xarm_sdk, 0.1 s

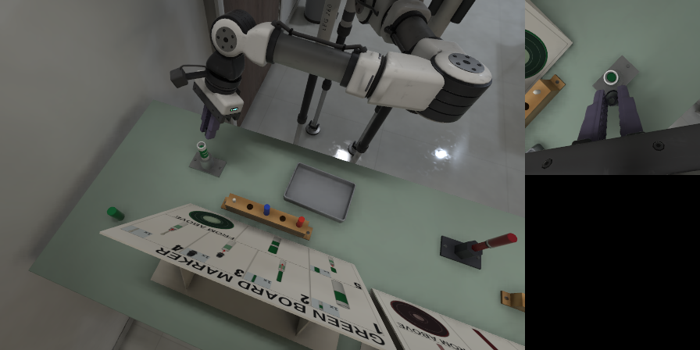R 720 -194 138, 37 -16 -91, -39 -92 0, 14. Camera 974 95 644, -39 -22 -89, -52 86 2
arm.set_servo_cartesian([719.6, -194.1, 137.9, 179.7, -23.9, -22.7])
arm.set_gripper_position(108)

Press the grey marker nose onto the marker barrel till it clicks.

arm.set_servo_cartesian([730.4, -198.0, 135.9, 179.7, -23.9, -22.7])
arm.set_gripper_position(3)
